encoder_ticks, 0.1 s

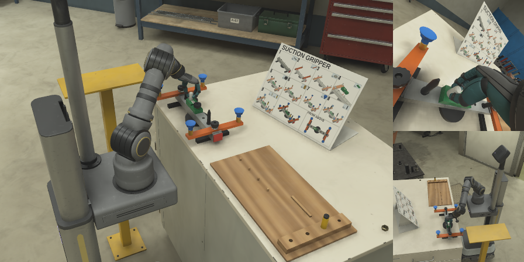R joints -29 37 35 86 -62 70 110, 427 347 995, 1 3 -100, 91 -42 0, 9, tips 12 28 104, 20 49 105, 4 49 104. Torso joints 577. Base. Camera -215 -1050 1885, 35 74 -57, 90 -43 1
1713,2471,2446,3026,1337,2849,3302,9,12,28,104,20,49,105,4,49,104,577,0,0,2048

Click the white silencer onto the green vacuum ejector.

1714,2467,2447,3023,1344,2855,3294,0,16,49,96,18,36,100,4,42,101,576,0,0,2048
